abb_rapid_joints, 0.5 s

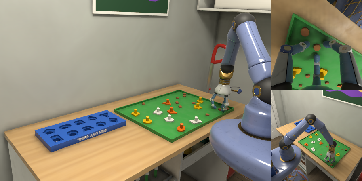R joints 33 40 -16 107 17 35 -147, 379 -321 24, -1 -1 -100, 2 100 -1, 42, tips 0 -29 146, 25 14 146, -25 14 146. Torso joints 470. Base. Camera -195 970 553, 67 -67 -32, -69 -72 5
MoveAbsJ [32.6,40.0,-15.7,106.7,16.6,35.5,-147.0], vmax, fine, tool0;
g_MoveTo 41.8;
Set_thumb [0.0,-29.0,146.3];
Set_index [25.1,14.2,146.5];
Set_middle [-25.1,14.2,146.5];
Set_torso [469.9];
Set_base [0.0,0.0,0.0];

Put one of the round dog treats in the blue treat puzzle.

MoveAbsJ [32.6,40.1,-15.6,106.8,16.6,35.1,-147.1], vmax, fine, tool0;
g_MoveTo 42.1;
Set_index [25.5,14.3,146.6];
Set_middle [-25.4,14.3,146.6];
